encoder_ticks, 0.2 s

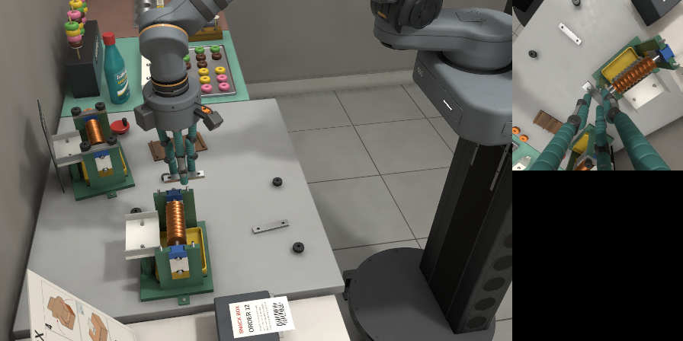R joints 15 -28 58 67 -21 66 -5, 668 59 163, -2 -4 -100, -3 100 -4, 25. Torso joints 802. Base. Camera 649 866 821, -12 -76 -64, -99 16 0
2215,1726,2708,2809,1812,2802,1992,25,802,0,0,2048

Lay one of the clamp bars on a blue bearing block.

2193,1768,2755,2728,1832,2824,1963,19,802,0,0,2048
